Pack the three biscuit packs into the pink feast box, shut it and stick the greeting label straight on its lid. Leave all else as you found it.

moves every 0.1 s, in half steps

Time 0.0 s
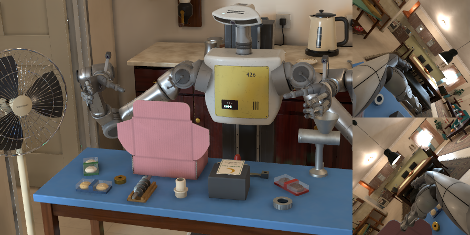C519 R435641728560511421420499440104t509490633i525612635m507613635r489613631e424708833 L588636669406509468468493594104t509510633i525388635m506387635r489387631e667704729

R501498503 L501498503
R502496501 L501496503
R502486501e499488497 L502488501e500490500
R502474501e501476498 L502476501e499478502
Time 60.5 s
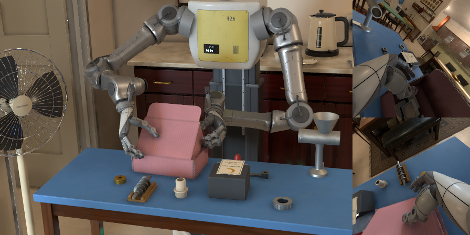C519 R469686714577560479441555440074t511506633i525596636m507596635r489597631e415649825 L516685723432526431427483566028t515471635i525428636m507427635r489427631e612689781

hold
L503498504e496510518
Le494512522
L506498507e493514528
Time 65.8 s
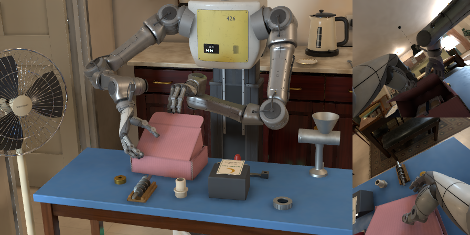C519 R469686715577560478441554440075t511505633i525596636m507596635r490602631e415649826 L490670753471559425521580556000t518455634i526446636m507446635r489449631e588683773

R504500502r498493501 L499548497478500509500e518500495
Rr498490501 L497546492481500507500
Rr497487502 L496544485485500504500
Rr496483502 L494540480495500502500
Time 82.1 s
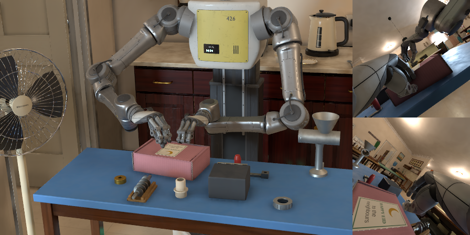C519 R484683712540574447544433440018t515532634i525566635m507566635r489567631e417656831 L499701747470571436530571564015t516465634i525434635m507434635r489434631e607685774

R500542504t500502500
R498540508
R501526512
R507512514
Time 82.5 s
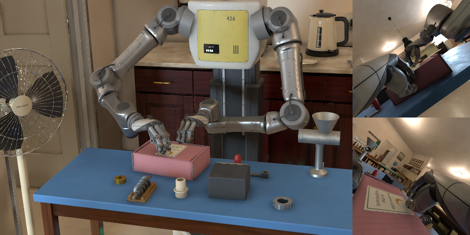C519 R483691713540574446544433441009t517541633i525566635m507566635r489567631e420662833 L499701747470571436530571564015t516465634i525434635m507434635r489434631e607685774

R515506525t499493502
R519504535t498491503
R521504541t498489503 Lm499500501
R521504543t498488503
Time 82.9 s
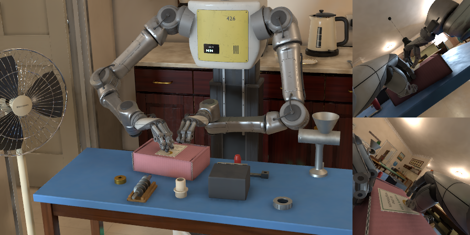C519 R486691719540574446544433441007t517542633i525566635m507566635r489567631e419663838 L499701747470571436530571564015t516465634i525434635m507434635r489434631e607685774

R523506544t497486503
R524506542t497485503
R524506542t497484503
R521506543t497483503
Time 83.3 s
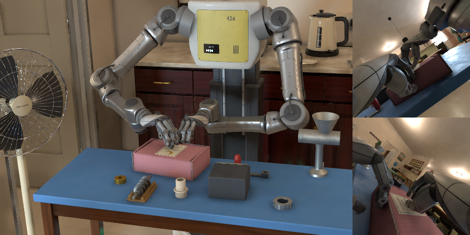C519 R490691727540574446544433441009t517541633i525566635m507566635r489567631e418665844 L499701747470571436530571564015t516465634i525434635m506434636r489434631e607685774

R521508543t497482503
R521508541t497481503 Lm501500500
R519508531t496480503
R512508521t496479503
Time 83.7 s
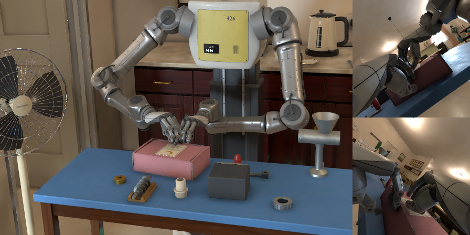C519 R493691734540574446544433441010t517540633i525566635m507566635r489567631e418666850 L499701747470571436530571564015t516465634i525434635m506434636r489434631e607685774

hold
R506510507t496479503 L500500500
Rt496478503 Lm500500499
Rt496477504
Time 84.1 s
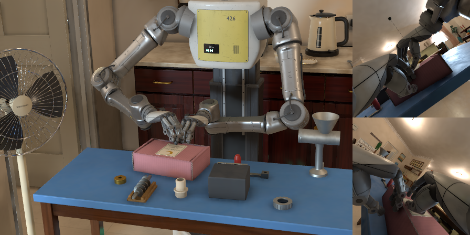C519 R494691736540574446544433441011t517539633i525566635m507566635r489567631e418666851 L499701747470571436530571564015t516465634i525434635m507434635r489434631e607685774

R503504504t496476504
R501476503t496476504
R495446506t495474502i500502500m500503500r500502500 L505498503m499499501
R470430521t496476500i500506500m500506500r500505500 L523490508
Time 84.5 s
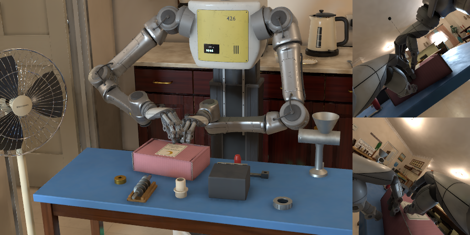C519 R494688736540574446544433440025t514524637i525566635m507566635r489567631e414662850 L499701747470571436530571564015t516465634i525434635m507434634r489434631e607685774

R448428540t500497498i500509500m500509500r500509500 L543480516t500503500i500498500m499496501r500497500
R434432551t501507498i500511500m500510500r500510500 L564464510t499506500i500494500m500494500r500494500e555486491
R429438552t501508498i500511500m500511500r500511500 L576450498t499509500i500491500m500491500r500491500e568476482
R429444552t501503499i500509500m500509500r500509500 L581440483500500500500t498510500i500489500m501490500r500489500e576468476
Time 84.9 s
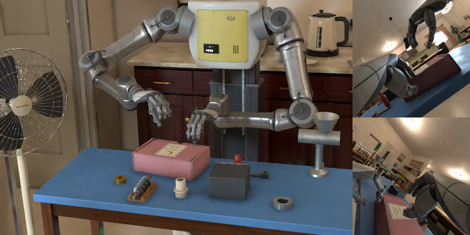C519 R480672746540574446544433440044t513518635i525579635m507578635r489579631e404647861 L511694749470571436530571564026t515470634i525428635m506428635r489428631e618682773

R432446550i500505500 L584436476t498511500i500489500m500489500r500489500e579462478
R444456540 L584436476t499509500i500491500m500492500r500491500e581458479
R459468529 L579438478e577456483
R482482516 L564452482e561462487
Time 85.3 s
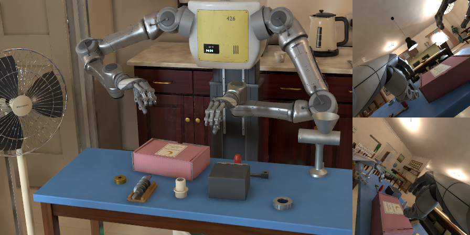C519 R468663754540574446544433441049t513518634i525583635m507584635r489585631e400637873 L528681744470571437531570564049t513481634i525417635m506417635r489416631e635674769

L546464487
L526482492
L510494498
hold
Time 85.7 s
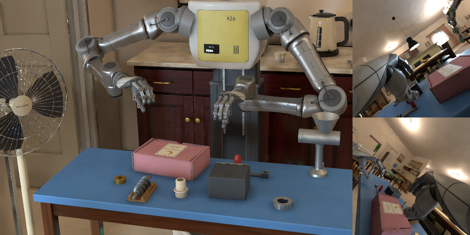C519 R467663754540574446544433440049t513518634i525583635m507584635r489585631e400636874 L534677742470571437530570564050t513482634i525416635m506417636r489416631e641670768

R501498503 L501498503
hold
hold
hold
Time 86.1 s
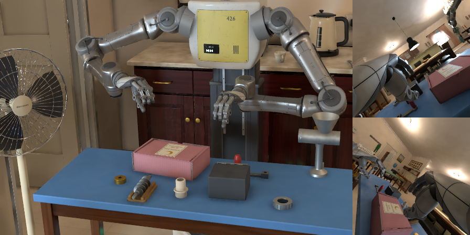C519 R467663755540574446544433440049t513518634i525583635m507584635r489585631e400636874 L534676742470571436530570564050t513482634i525416635m506417636r489416631e641670768

hold
hold
hold
hold
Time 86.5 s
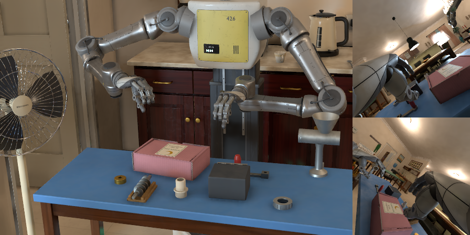C519 R467663755540574446544433440049t513518634i525583635m507584635r489585631e400636874 L534676742470571436530570564050t513482634i525416635m506417636r489416631e641670768

done
